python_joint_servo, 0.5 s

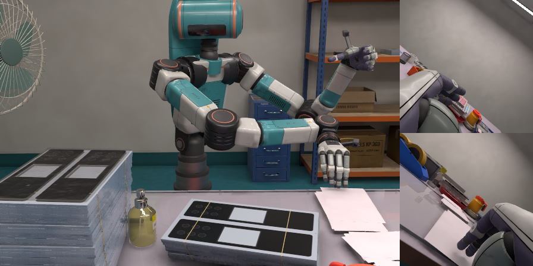R joints 80 14 -78 75 -3 -107 97, 728 -142 16, 36 -44 -82, 52 -64 57, 50, tips 16 -4 122, 21 60 122, 4 61 123, -13 60 119, -27 62 108. L joints 62 23 -11 101 84 -58 55, 623 54 331, -10 -99 -8, -98 11 -19, 93, tips 15 10 122, 21 -103 119, 4 -105 123, -13 -106 119, -28 -102 98. Torso joints 209. Camera 1202 -1117 428, -69 67 -25, 70 72 -1
right.servo_j([1.392, 0.253, -1.368, 1.301, -0.053, -1.875, 1.686])
right.gripper.move(0.050)
right.move_thumb(0.016, -0.004, 0.122)
right.move_index(0.021, 0.060, 0.122)
right.move_middle(0.004, 0.061, 0.123)
right.move_ring(-0.013, 0.060, 0.119)
right.move_little(-0.027, 0.062, 0.108)
left.servo_j([1.085, 0.409, -0.198, 1.763, 1.467, -1.008, 0.959])
left.gripper.move(0.093)
left.move_thumb(0.015, 0.010, 0.122)
left.move_index(0.021, -0.103, 0.119)
left.move_middle(0.004, -0.105, 0.123)
left.move_ring(-0.013, -0.106, 0.119)
left.move_little(-0.028, -0.102, 0.098)
torso.move(0.209)

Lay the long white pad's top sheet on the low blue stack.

right.servo_j([1.352, 0.218, -1.490, 1.265, -0.218, -1.896, 1.761])
right.gripper.move(0.049)
right.move_index(0.021, 0.061, 0.123)
right.move_ring(-0.013, 0.061, 0.119)
right.move_little(-0.028, 0.063, 0.108)
left.servo_j([1.085, 0.409, -0.199, 1.762, 1.467, -1.008, 0.959])
